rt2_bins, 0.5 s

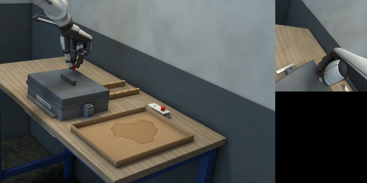R 593 166 141, 5 -6 -100, 82 57 1, 6, tips 22 52 177, 33 78 178, 9 81 178, -14 61 80, -31 59 73. Base. Camera 9 -1335 690, 49 79 -38, 87 -48 12

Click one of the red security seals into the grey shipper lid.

0 68 180 121 128 128 128 255 128 128 128 128 128 128 128 128 128 128 128 128 128 128 128 128 128 128
